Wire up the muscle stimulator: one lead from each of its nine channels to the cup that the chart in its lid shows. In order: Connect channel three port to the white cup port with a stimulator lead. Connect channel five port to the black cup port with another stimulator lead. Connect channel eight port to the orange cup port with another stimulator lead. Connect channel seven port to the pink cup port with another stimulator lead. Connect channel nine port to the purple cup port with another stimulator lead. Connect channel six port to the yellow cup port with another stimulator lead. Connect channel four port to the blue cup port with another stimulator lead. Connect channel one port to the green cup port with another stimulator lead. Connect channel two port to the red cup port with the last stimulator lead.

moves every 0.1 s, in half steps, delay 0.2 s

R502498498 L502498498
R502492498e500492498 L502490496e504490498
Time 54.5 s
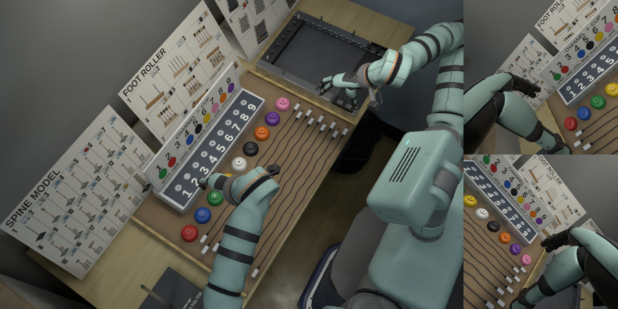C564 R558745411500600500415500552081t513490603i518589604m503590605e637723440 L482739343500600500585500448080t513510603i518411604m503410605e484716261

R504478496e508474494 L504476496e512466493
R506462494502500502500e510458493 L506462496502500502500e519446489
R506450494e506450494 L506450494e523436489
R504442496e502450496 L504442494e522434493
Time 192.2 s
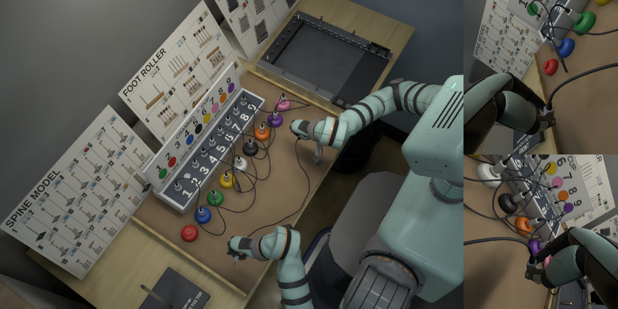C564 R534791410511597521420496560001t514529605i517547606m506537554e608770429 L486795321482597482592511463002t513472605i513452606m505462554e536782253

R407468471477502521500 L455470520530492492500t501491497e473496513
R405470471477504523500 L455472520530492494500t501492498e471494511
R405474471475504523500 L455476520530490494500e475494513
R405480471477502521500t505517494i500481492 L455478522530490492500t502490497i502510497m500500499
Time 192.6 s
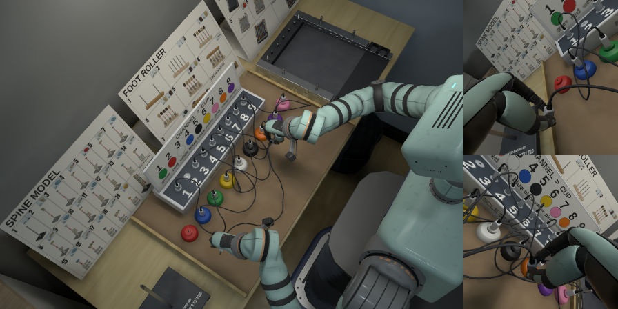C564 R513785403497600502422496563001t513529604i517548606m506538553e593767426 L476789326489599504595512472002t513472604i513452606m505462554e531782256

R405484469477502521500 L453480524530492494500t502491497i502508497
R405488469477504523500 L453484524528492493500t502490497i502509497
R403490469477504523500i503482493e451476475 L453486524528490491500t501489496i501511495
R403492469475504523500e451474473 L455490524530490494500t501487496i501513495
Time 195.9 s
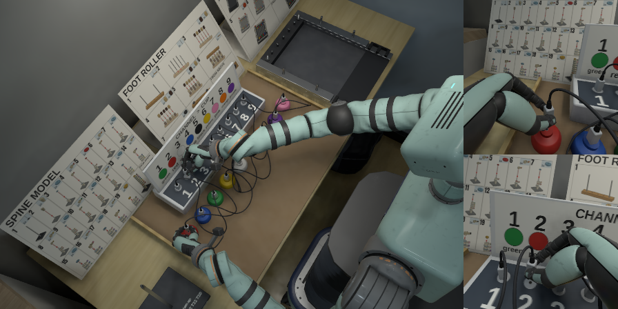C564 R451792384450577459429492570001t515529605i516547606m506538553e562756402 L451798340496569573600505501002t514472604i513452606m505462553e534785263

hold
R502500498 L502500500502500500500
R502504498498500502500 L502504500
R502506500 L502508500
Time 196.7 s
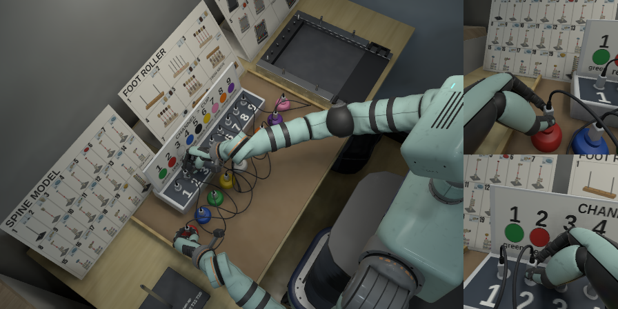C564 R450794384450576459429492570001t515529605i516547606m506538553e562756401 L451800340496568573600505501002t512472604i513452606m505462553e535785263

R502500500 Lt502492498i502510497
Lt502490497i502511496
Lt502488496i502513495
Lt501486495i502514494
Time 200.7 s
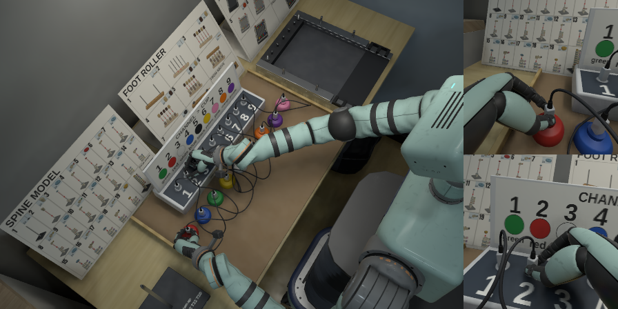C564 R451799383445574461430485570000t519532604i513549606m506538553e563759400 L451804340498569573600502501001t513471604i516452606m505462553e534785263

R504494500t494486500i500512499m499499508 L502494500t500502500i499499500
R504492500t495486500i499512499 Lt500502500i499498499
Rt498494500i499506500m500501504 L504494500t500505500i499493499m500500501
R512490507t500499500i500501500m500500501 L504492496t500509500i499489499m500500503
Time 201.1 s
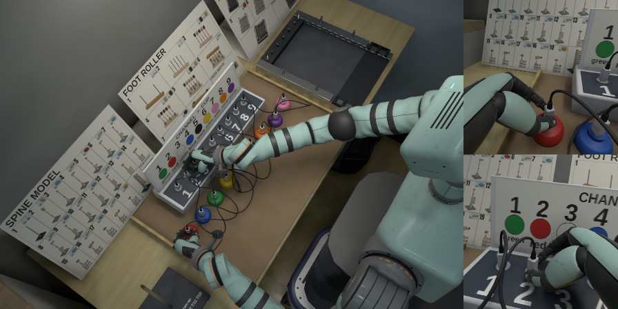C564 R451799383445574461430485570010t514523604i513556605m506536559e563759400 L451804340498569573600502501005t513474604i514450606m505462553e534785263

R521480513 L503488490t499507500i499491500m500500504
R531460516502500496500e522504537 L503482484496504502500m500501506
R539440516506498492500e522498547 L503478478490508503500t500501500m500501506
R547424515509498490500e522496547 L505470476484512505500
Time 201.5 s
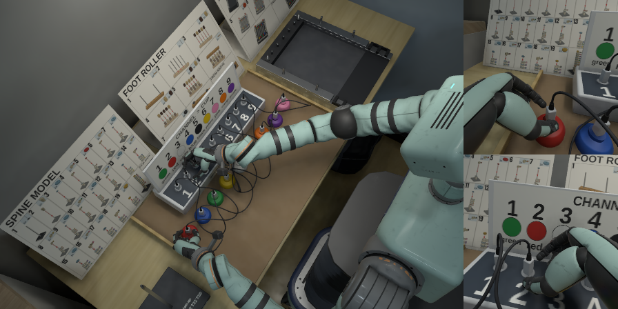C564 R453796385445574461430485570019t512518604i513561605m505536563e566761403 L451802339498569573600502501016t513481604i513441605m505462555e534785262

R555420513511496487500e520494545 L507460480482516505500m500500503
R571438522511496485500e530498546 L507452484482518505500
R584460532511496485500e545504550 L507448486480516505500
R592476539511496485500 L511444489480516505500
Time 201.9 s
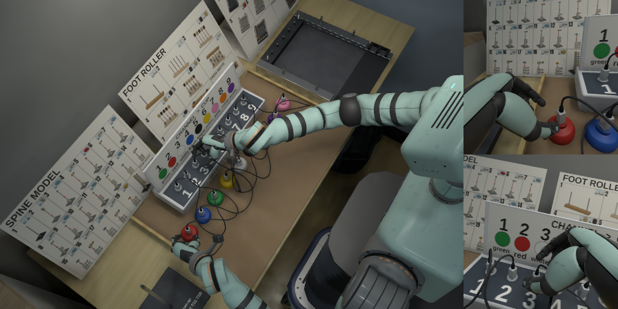C564 R463782388451580465428486568018t513518604i513561605m505536562e571760413 L452797334501576565600505492018t513482604i513440605m505464561e530781256

R596484545511496485500 L514444493480518505500
R596488545511494485500 L520446495480518505500
R596488545511496483500e560494549 L526450497480516505500
R596488543511496483500 L536458504480516505500
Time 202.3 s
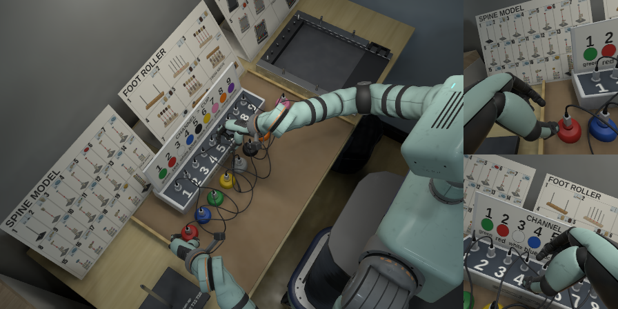C564 R483776397461588471425488565018t513518604i513561605m505536562e583763424 L454786331506585552597507479018t513482604i513440605m505463562e521775250

R596488543511496483500 L544464508480516505500
R596486545511496483500 L550470511480516505500
R596486545511496485500 L553478515480516505500
R596488543511496485500 L555482517482518505500
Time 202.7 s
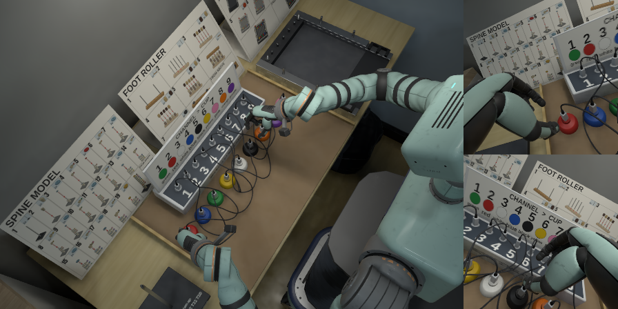C564 R504774406473594478422491562018t513518604i513561605m505536562e597761434 L461777331507593537594507466018t513482604i513440605m505463562e514769247

R596488543511496483500 L553482517482518503500
R596488545511496483500 L553480517480516503500
R592488543511496483500 L553480515480516505500
R574490534509498484500 L543484512484514503500
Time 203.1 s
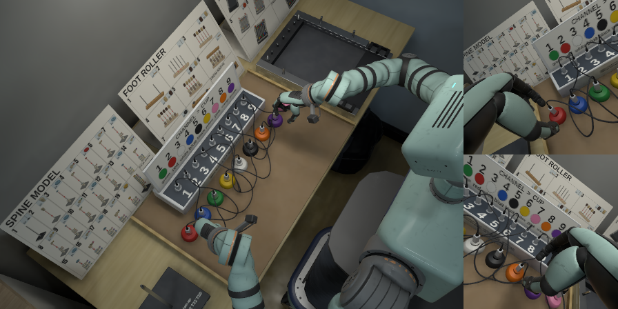C564 R526772416484598486419495559018t513518604i513561605m505536562e614756442 L473773333507597522588505453018t513482604i513440605m505463562e509765248

R553492525507498488500 L530488510488512501500
R527494513 L516494505492506502500
L506496500498502500500
hold
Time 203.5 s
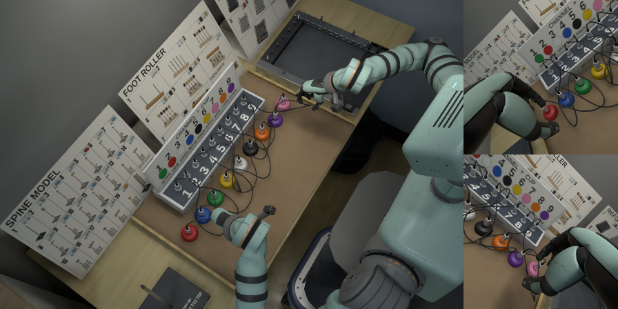C564 R542770424494600493418499557018t513518604i513561605m505536562e628747447 L482770336505599509583501444018t513482604i513440605m505463562e502761252

R502498498 L500498498
hold
hold
hold
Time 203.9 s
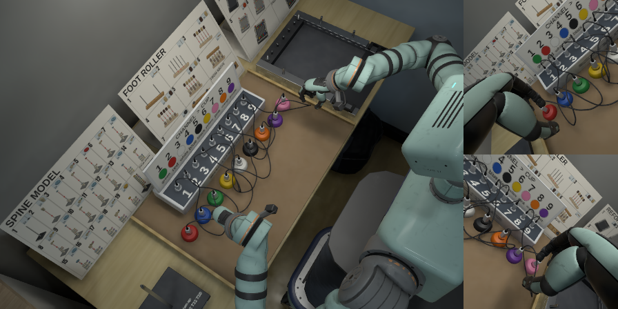C564 R543770425495600493417500556018t513518604i513561605m505536562e629746448 L482770336505600508582500443018t513482604i513440605m505463562e501760253

hold
hold
hold
hold
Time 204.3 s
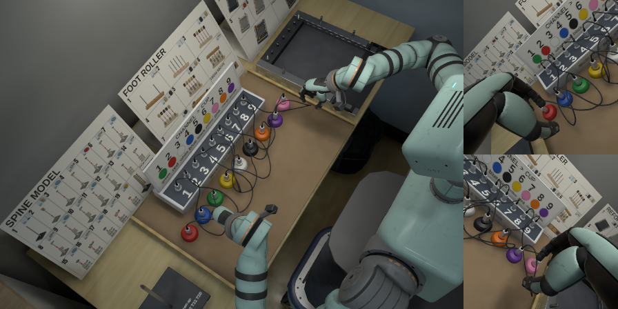C564 R543770425495600493417500556018t513518604i513561605m505536562e629746448 L483770336505600508582500443018t513482604i513440605m505463562e502760253

hold
hold
hold
hold
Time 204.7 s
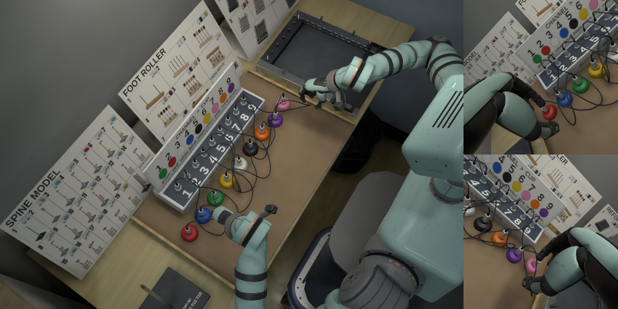C564 R543770425495600493417500556018t513518604i513561605m505536562e629746448 L483770336505600508582500443018t513482604i513440605m505463562e502760253

done
